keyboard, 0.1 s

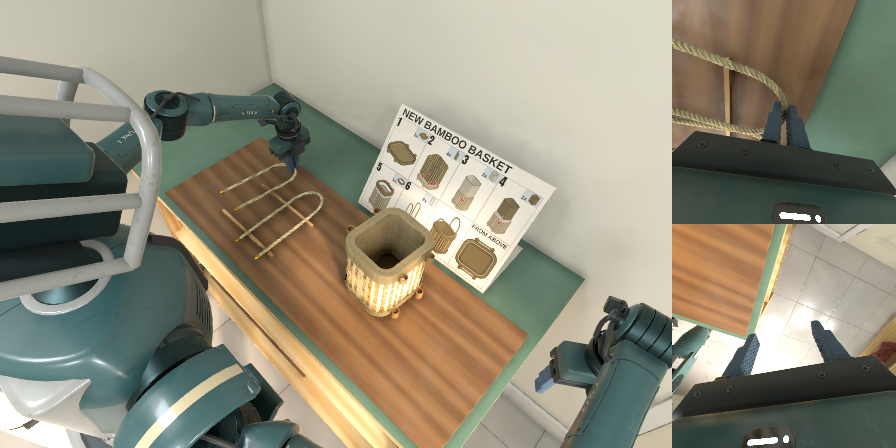R 363 669 203, -1 100 1, 98 1 -19, 73. L -129 844 891, 0 100 0, 71 0 70, 9. Base. Camera 901, 0 78 63, 100 0 0

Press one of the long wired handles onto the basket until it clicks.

R> f1 L> x8
